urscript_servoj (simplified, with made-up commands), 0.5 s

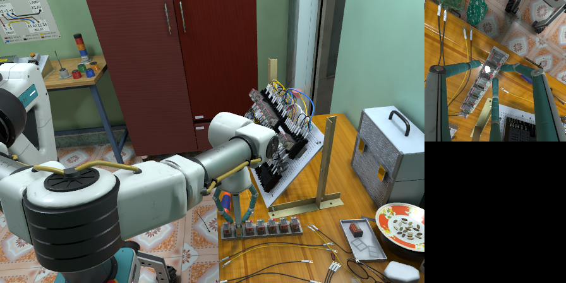R joints 103 37 -110 89 -85 74 140, 575 -130 33, 0 0 -100, 1 100 0, 42, tips 0 -43 200, 17 10 199, -17 10 199. Torso joints 261. Base. Camera 563 -655 672, -4 82 -57, 99 -2 -11
servoj([1.7902, 0.6537, -1.9113, 1.5537, -1.4831, 1.2976, 2.4503])
rq_move(193)
set_thumb([0.000, -0.043, 0.200])
set_index([0.017, 0.010, 0.199])
set_middle([-0.017, 0.010, 0.199])
set_torso([0.261])
set_base([0.000, 0.000, 0.0000])

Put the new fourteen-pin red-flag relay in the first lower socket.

servoj([1.7903, 0.6541, -1.9111, 1.5546, -1.4834, 1.2971, 2.4508])
rq_move(244)
set_thumb([0.000, -0.027, 0.199])
set_index([0.005, 0.003, 0.199])
set_middle([-0.005, 0.003, 0.199])
set_base([0.000, 0.000, -0.0001])
